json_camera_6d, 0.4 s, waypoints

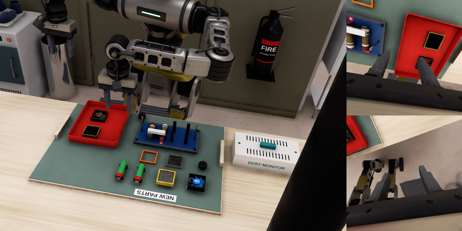R -401 -229 1195, -8 78 61, -97 -21 14, 60. L -176 -30 1070, -9 78 62, -99 -15 5, 58. Camera 1614, 8 -78 -62
{"right": {"position": [-0.401, -0.229, 1.195], "rotation": [-0.238, 0.583, -0.777, -0.968, -0.209, 0.139], "gripper": 0.060}, "left": {"position": [-0.176, -0.030, 1.070], "rotation": [-0.135, 0.605, -0.785, -0.987, -0.154, 0.051], "gripper": 0.058}}

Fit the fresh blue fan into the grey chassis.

{"right": {"position": [-0.401, -0.229, 1.196], "rotation": [-0.238, 0.583, -0.777, -0.968, -0.210, 0.139], "gripper": 0.060}, "left": {"position": [-0.065, 0.052, 1.012], "rotation": [-0.135, 0.605, -0.785, -0.987, -0.151, 0.054], "gripper": 0.058}}
